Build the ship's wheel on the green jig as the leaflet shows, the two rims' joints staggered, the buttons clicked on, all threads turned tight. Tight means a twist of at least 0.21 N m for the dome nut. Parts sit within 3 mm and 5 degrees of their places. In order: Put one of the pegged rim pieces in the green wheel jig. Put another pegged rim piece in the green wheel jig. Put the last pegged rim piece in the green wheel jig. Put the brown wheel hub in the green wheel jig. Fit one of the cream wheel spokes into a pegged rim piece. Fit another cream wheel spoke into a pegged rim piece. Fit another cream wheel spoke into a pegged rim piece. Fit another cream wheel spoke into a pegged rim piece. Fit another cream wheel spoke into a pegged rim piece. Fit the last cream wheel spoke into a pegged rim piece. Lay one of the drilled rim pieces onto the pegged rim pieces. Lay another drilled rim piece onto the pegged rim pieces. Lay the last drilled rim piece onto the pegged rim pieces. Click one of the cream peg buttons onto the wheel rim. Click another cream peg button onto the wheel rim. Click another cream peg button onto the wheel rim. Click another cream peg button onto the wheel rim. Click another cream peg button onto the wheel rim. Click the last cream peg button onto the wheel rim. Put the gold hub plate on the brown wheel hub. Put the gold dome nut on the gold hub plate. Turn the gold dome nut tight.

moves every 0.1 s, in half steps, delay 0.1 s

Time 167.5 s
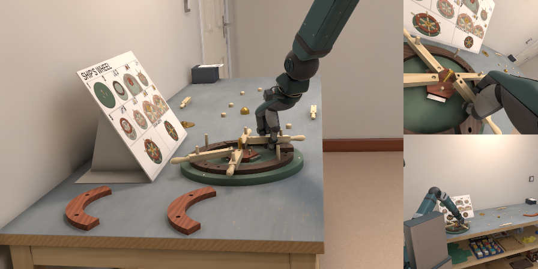C515 R533595575497600497456501590000t517537622i517555624m506544563e582480497

R500462500
R500452500
R500454500t500504499
R500464500t500504500i501496499
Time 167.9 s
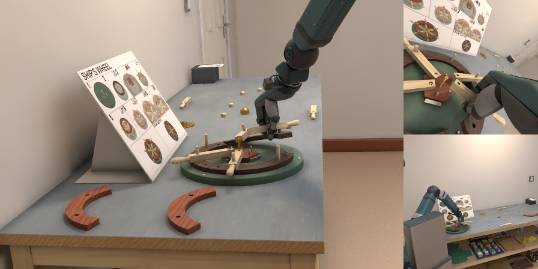C515 R533587575497600497455501590000t516539622i517553623m506544563e584477494

R500476498t500502500i500499500
R500486500t499498501i499502501
R500490500t499498502i499507502m500499511
hold
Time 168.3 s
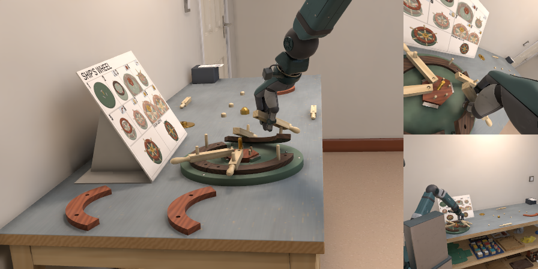C515 R533582575497600497455501590000t516539623i516554624m506544563e585475492

Rt499501501
Rt500504500
hold
Rt500502499i500498499
